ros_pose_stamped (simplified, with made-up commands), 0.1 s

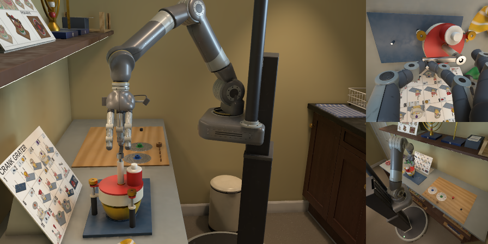R 372 469 258, -5 16 -99, -34 93 17, 2, tips 0 -15 175, 30 94 176, 0 11 178, -30 94 177. Base. Camera -135 1535 672, 24 -93 -28, -96 -26 3
pose: {position: {x: 0.3722, y: 0.4692, z: 0.2583}, orientation: {x: 0.174, y: -0.981, z: -0.082, w: 0.013}}
gripper: {position: 0.0021}
thumb: {thumb_x: 0.0000, thumb_y: -0.0146, thumb_z: 0.1747}
index: {index_x: 0.0303, index_y: 0.0941, index_z: 0.1759}
middle: {middle_x: 0.0000, middle_y: 0.0107, middle_z: 0.1778}
ring: {ring_x: -0.0303, ring_y: 0.0942, ring_z: 0.1766}
base: {forward: 0.0000, left: 0.0000, turn_left: 0.000}

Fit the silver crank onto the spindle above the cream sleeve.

pose: {position: {x: 0.3723, y: 0.4695, z: 0.2566}, orientation: {x: 0.174, y: -0.981, z: -0.083, w: 0.013}}
gripper: {position: 0.0000}
thumb: {thumb_x: 0.0000, thumb_y: -0.0047, thumb_z: 0.1709}
index: {index_x: 0.0303, index_y: 0.0942, index_z: 0.1758}
middle: {middle_x: 0.0000, middle_y: -0.0082, middle_z: 0.1688}
ring: {ring_x: -0.0303, ring_y: 0.0941, ring_z: 0.1767}
base: {forward: 0.0001, left: 0.0000, turn_left: 0.000}
